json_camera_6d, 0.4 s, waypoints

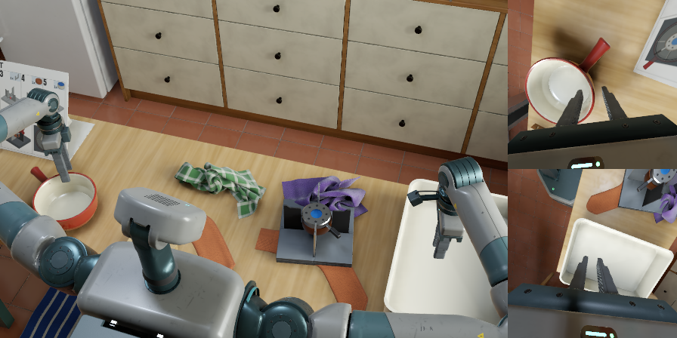R 433 186 1491, 5 66 75, 13 -75 65, 22. L -572 10 1946, 6 76 64, -11 -64 76, 46. Base. Camera 1522, -5 -66 -75
{"right": {"position": [0.433, 0.186, 1.491], "rotation": [-0.990, -0.063, 0.123, 0.128, -0.750, 0.649], "gripper": 0.022}, "left": {"position": [-0.572, 0.010, 1.946], "rotation": [-0.991, 0.122, -0.045, -0.113, -0.636, 0.763], "gripper": 0.046}, "base": [0.000, 0.000, 0.000]}

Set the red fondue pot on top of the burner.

{"right": {"position": [0.433, 0.186, 1.491], "rotation": [-0.990, -0.063, 0.122, 0.128, -0.750, 0.649], "gripper": 0.022}, "left": {"position": [-0.570, 0.041, 1.972], "rotation": [-0.991, 0.124, -0.043, -0.113, -0.639, 0.761], "gripper": 0.046}, "base": [0.000, 0.000, 0.000]}
